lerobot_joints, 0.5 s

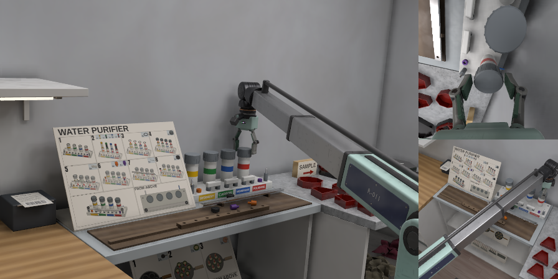R joints 20 101 281 281 0 -101 52, 991 -351 142, 0 0 -100, 96 29 0, 66. Torso joints 546. Base. Camera -327 943 495, 75 -63 -17, -64 -77 6
{"j1.pos": 20.5, "j2.pos": 100.9, "j3.pos": 281.3, "j4.pos": 281.3, "j5.pos": 0.1, "j6.pos": -100.8, "j7.pos": 52.4, "grip.pos": 68, "t1.pos": 546.1, "forward.pos": 0.0, "left.pos": 0.0, "turn_left.pos": 0.0}

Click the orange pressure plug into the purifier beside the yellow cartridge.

{"j1.pos": 21.1, "j2.pos": 102.5, "j3.pos": 271.0, "j4.pos": 271.0, "j5.pos": 4.5, "j6.pos": -101.0, "j7.pos": 57.3, "grip.pos": 68, "t1.pos": 546.1, "forward.pos": 0.1, "left.pos": 0.0, "turn_left.pos": 0.0}
